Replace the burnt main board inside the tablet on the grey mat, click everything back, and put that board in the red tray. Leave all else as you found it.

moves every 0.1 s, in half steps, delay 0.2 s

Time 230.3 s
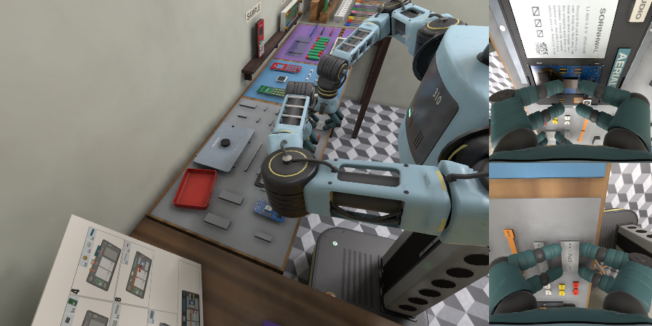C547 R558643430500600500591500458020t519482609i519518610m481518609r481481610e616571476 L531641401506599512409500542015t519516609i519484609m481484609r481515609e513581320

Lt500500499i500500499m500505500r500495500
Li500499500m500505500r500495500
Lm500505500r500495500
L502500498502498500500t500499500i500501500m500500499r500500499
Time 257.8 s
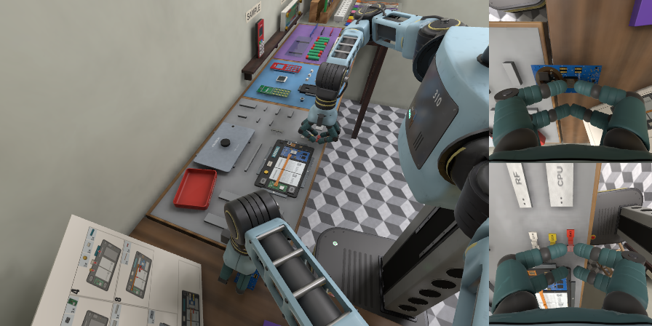C547 R550641409496600492591500458007t519489609i519511609m481511609r481489609e596575474 L488634307487599505458499409007t519512609i519488609m481494607r481506607e536571240

hold
R502502500
hold
Rt500505500i500495500m500495500r500505500
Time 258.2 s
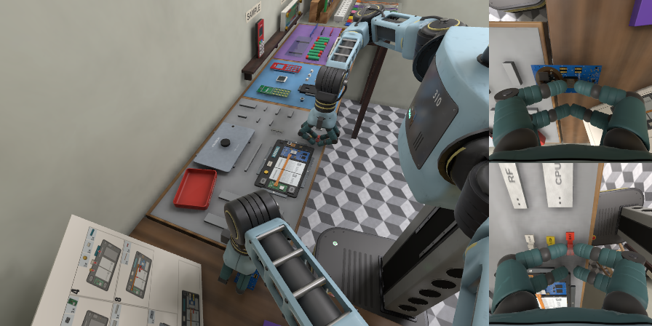C547 R550643409496600492591500458007t519489609i519511609m481511609r481489609e596576474 L488634307487599505458499409007t519512609i519488609m481494607r481506607e536571240

hold
Rt500505500i500495500m500495500r500505500
Rt500501499i500499499m500499499r500501499
Rt500502498i500497498m500498498r500502498
Ri500497497m500497497r500503497
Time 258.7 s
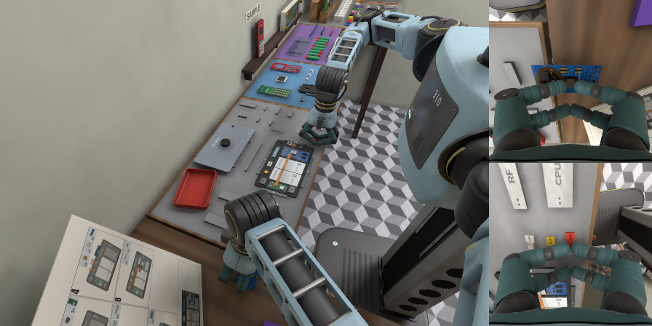C547 R550643409496600492591500458000t519493609i519507609m481507609r481493609e596576474 L488634306487599505458499409007t519512609i519488609m481494607r481506607e536571240

Rt500503498i500495497m500495497r500505497
Rt500504498i500494497m500495497r500505497
Ri500494496m500494496
Rt500504497r500505496
Ri500493495
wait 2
R502494500
R500486498
R493476493
R483470481
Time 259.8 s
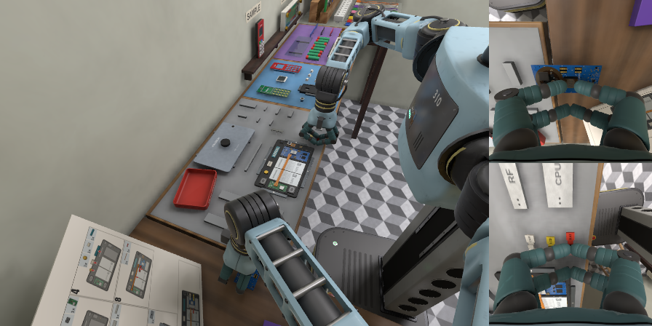C547 R550642409496600492591500458000t519493609i519507609m481506608r481494608e596576474 L488634307487599505458499409007t519512609i519488609m481494607r481506607e536571240

R464470463e438490482
R447474445
R430480428
R422486418
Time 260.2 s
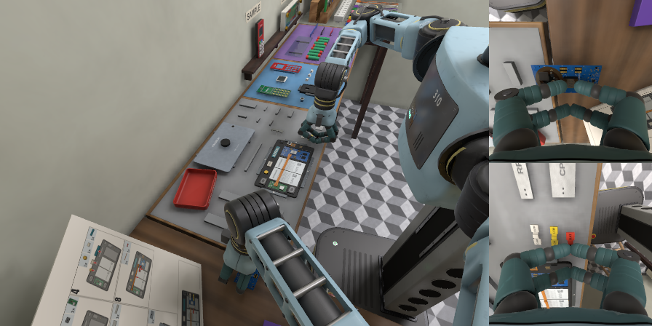C547 R547638405496600492591500458000t519493609i519507609m481506608r481494608e589574472 L488634307487599505458499409007t519512609i519488609m481494607r481506607e536571240

R420492416
R425498421
R437506433
R453512448
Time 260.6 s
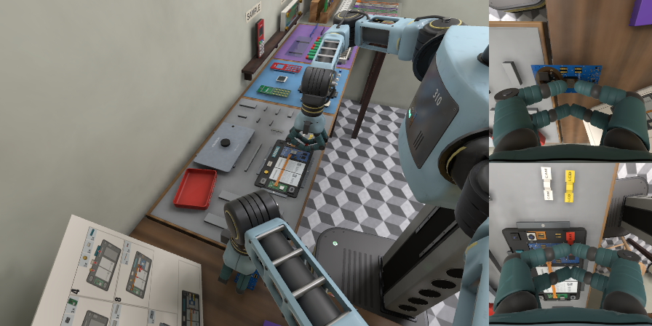C547 R535636393497600493591500458000t519493609i519507609m481506608r481494608e571576462 L488634306487599505458499409007t519512609i519488609m481494607r481506607e536571240

R471516468
R486516485
R497514495
R502510500
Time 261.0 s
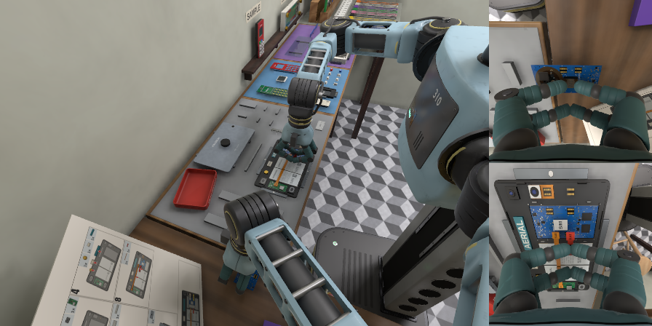C547 R527638385497600493591500458000t519493609i519507609m481506608r481494608e565577456 L488634306487599505458499409007t519512609i519488609m481494607r481506607e536571240

hold
hold
hold
hold
